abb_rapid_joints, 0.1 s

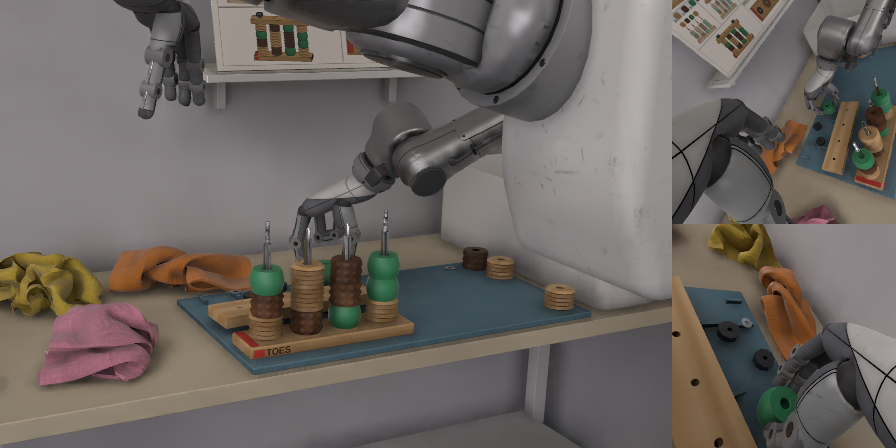R joints 75 34 -98 81 53 -30 50, 745 -25 850, 0 0 -100, 79 61 0, 34, tips 14 25 134, 26 74 136, 7 75 135, -11 44 66. L joints 89 90 -84 131 86 -44 26, 571 263 1129, 0 0 -100, -77 64 0, 104, tips 9 10 133, 25 -112 135, 6 -113 135, -11 -113 131. Torso joints 762. Base. Camera -527 632 1288, 86 -45 -25, -46 -89 3
T_ROB_R: MoveAbsJ [75.5,33.8,-98.5,80.9,53.0,-29.5,50.4], vmax, fine, tool0;
T_ROB_R: g_MoveTo 34.0;
T_ROB_R: Set_thumb [14.3,24.6,134.1];
T_ROB_R: Set_index [25.8,74.4,135.6];
T_ROB_R: Set_middle [7.1,75.3,135.5];
T_ROB_R: Set_ring [-10.6,43.8,65.8];
T_ROB_L: MoveAbsJ [88.9,89.5,-84.5,130.9,85.9,-44.3,26.1], vmax, fine, tool0;
T_ROB_L: g_MoveTo 103.7;
T_ROB_L: Set_thumb [8.8,10.0,133.1];
T_ROB_L: Set_index [24.9,-112.4,134.9];
T_ROB_L: Set_middle [6.5,-112.6,135.3];
T_ROB_L: Set_ring [-11.4,-113.3,131.3];
Set_torso [762.0];
Set_base [0.0,0.0,0.0];

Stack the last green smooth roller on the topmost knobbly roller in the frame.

T_ROB_R: MoveAbsJ [75.9,37.1,-94.9,92.6,43.6,-42.1,66.3], vmax, fine, tool0;
T_ROB_R: g_MoveTo 18.9;
T_ROB_R: Set_thumb [15.3,40.2,130.0];
T_ROB_R: Set_index [24.7,67.0,133.8];
T_ROB_R: Set_middle [6.9,66.7,133.0];
T_ROB_R: Set_ring [-10.6,44.8,62.8];
T_ROB_L: MoveAbsJ [88.8,89.6,-84.5,130.9,85.7,-44.2,26.2], vmax, fine, tool0;
Set_torso [763.1];
Set_base [-0.1,0.1,0.0];
